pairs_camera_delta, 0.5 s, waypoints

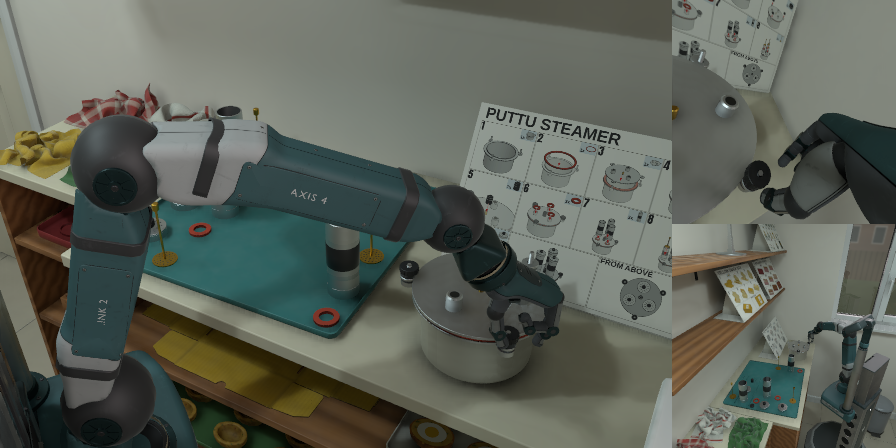R 243 151 926, 1 83 56, 100 -6 7, 19, tips 15 23 124, 15 70 125, 7 43 74. Base. Camera 781, -2 -83 -56

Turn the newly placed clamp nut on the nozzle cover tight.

position x=-2 y=-13 z=+21 rotation rx=-0.3 ry=-2.5 rz=-1.7 grip=-10 thumb thumb_x=+0 thumb_y=+0 thumb_z=+0 index index_x=+0 index_y=+1 index_z=+0 middle middle_x=+0 middle_y=+0 middle_z=+0 | base forward=+0 left=+0 turn_left=+0.0
